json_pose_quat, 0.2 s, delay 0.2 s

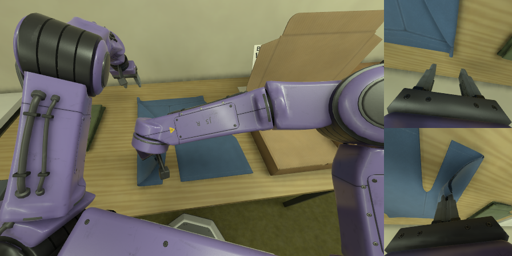R 339 201 106, 28 31 -91, -74 67 0, 4. L 635 416 143, 32 10 -94, -30 95 0, 56. Base. Head 12 52. Camera 124 16 547, 60 13 -79, 21 -98 0
{"right": {"position": [0.339, 0.201, 0.106], "rotation": [0.196, -0.397, 0.893, 0.087], "gripper": 0.004}, "left": {"position": [0.635, 0.416, 0.143], "rotation": [0.170, -0.152, 0.973, 0.024], "gripper": 0.056}, "base": [0.000, 0.000, 0.000], "head": [0.209, 0.907]}

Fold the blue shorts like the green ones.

{"right": {"position": [0.338, 0.203, 0.106], "rotation": [0.195, -0.399, 0.892, 0.086], "gripper": 0.003}, "left": {"position": [0.631, 0.420, 0.144], "rotation": [0.170, -0.155, 0.973, 0.029]}, "head": [0.207, 0.908]}
